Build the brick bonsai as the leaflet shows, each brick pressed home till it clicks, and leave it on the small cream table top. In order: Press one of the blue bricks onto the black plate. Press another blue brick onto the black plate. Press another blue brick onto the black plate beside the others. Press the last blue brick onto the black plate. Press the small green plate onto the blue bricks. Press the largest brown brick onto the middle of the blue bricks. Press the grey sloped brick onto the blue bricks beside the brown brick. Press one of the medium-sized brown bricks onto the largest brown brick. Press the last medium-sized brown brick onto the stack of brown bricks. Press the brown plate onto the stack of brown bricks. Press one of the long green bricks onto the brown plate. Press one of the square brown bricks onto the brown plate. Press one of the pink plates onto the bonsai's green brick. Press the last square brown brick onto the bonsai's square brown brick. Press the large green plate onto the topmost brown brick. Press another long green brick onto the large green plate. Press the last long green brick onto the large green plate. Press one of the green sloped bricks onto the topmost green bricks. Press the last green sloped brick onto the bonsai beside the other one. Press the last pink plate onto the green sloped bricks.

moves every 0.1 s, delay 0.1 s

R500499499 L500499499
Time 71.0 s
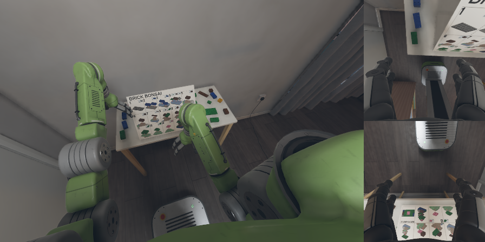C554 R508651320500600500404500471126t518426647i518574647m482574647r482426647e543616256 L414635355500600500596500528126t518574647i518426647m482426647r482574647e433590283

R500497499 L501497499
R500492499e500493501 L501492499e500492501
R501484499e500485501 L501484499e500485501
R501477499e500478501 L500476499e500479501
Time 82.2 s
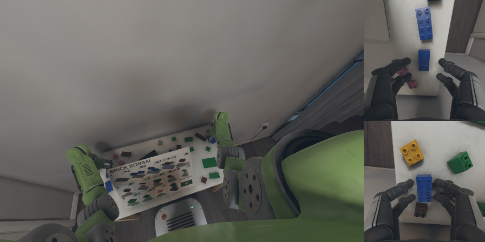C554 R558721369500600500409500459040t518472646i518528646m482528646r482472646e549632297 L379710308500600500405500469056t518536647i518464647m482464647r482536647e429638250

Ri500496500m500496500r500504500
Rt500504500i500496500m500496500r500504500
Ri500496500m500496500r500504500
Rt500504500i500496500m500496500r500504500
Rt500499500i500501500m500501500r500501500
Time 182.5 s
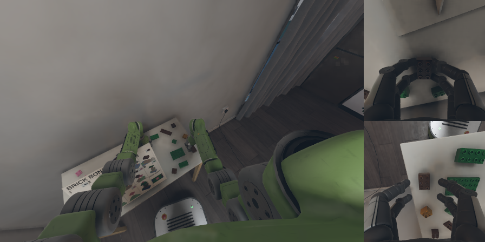C554 R520711349500600500411500455057t519464647i518536647m482536647r482464647e538639274 L432723352501600500403500477025t518519646i518479646m482480646r482520646e441629282

hold
L500498499
L499492499
L498484497500501500500
L491474492500507500500
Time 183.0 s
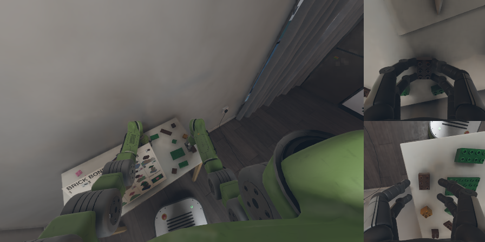C554 R520711348500600500411500455057t519464647i518536647m482536647r482464647e538639274 L432719352501600500403500477025t518519646i518479646m482480646r482520646e441630279

L481467487500513500500
L469468479500519500500
L460474473500523500500
L455481469499526500500
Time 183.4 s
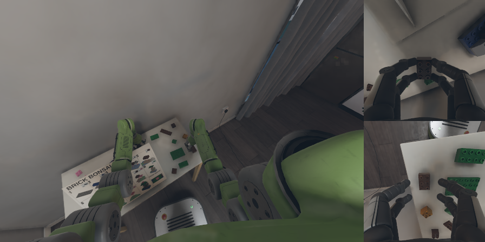C554 R520711349500600500411500455057t519464647i518536647m482536647r482464647e538639274 L420707344501600501400501503025t518519646i518479646m482480646r482520646e438634269

L453486469499526500500
L453491469499526500500
L454495469499526501500
L460500473499523501500
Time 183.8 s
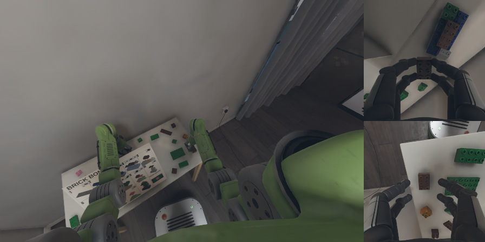C554 R520711349500600500411500455057t519464647i518536647m482536647r482464647e539639274 L400703331501600500408501540025t518519646i518479646m482480646r482520646e433636261

L468504478500520500500
L477508484500516500500
L484509489500512501500
L491509493
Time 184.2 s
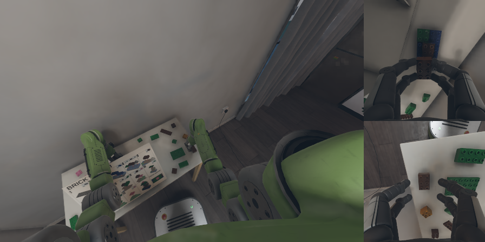C554 R520711349500600500411500455057t519464647i518536647m482536647r482464647e539639274 L390706325501600500421501561025t518519646i518479646m482480646r482520646e429636259

L497508496
L499506499500500500500
L500504499
hold
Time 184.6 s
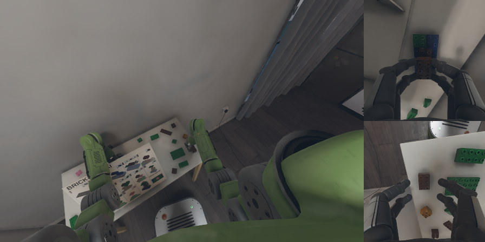C554 R520711349500600500411500455057t519464647i518536647m482536647r482464647e539639274 L388709324501600500422501562025t518519646i518479646m482480646r482520646e429636259

hold
hold
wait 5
L500500500500501500500
L499500501500502501500
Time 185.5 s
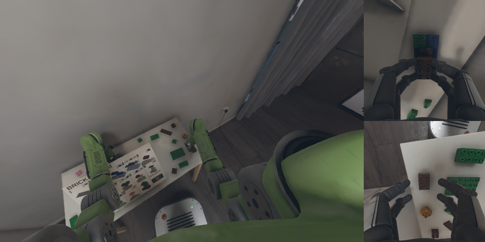C554 R520711349500600500411500455057t519464647i518536647m482536647r482464647e539639274 L388709324501600500422501563025t518519646i518479646m482480646r482520646e429636259

L499501502500502501500
L500502501
L501503500
L501504499
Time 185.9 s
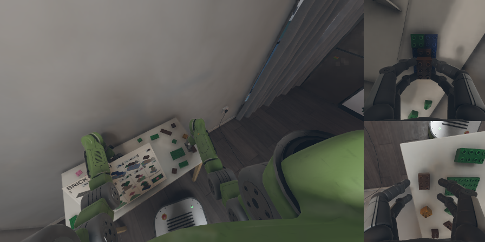C554 R520711349500600500411500455057t519464647i518536647m482536647r482464647e539639274 L388710324500600499423500564025t518519646i518479646m482480646r482520646e429636260

L500505499
L501505498
L502507497
L502509496
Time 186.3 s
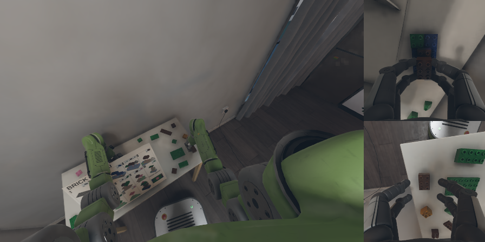C554 R520711349500600500411500455057t519464647i518536647m482536647r482464647e538639275 L388711325499600500423499564024t518519646i518479646m482479646r482520645e428636260

L502511496
L503512495
L503512495
L503515494
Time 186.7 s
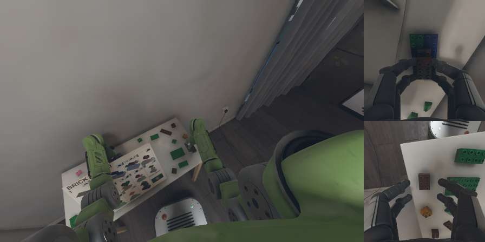C554 R520711349500600500411500455057t519464647i518536647m482536647r482464647e538639275 L387712325499600500423499564024t518519646i518479645m482480645r482520645e428636260

L504517493
L504519493
L504521493
L498501501500500500500
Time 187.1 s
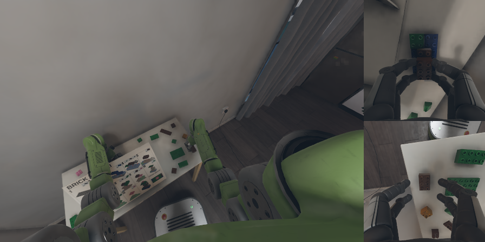C554 R520711350500600500411500455057t519464647i518536647m482536647r482464647e537639276 L387712326498600501423498564024t518520645i518479645m482480645r482520645e427637261

hold
L498502501
hold
hold
